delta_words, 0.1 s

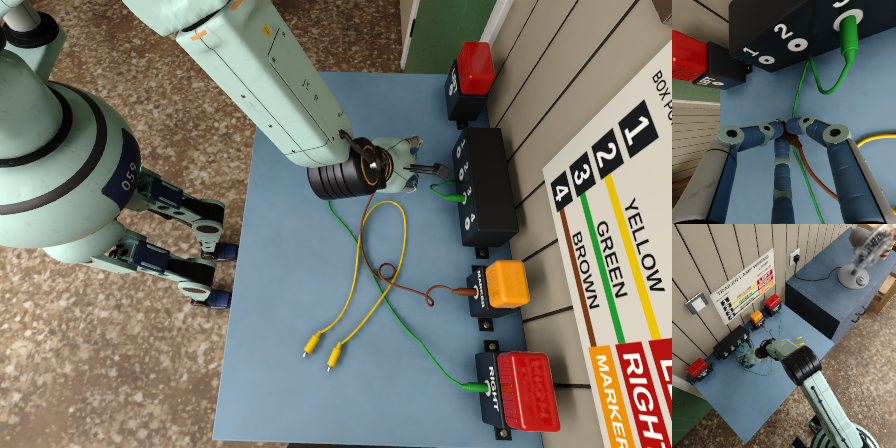R 137 579 370, 50 71 50, -49 70 -52, 7, tips 0 -9 143, 12 4 144, -12 4 144. Base. Camera 628, 0 92 39, 100 0 0

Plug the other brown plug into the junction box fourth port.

R right 4 up 4 near 22 cw 9 close 7t500501499i492498496m508499496 B500500500
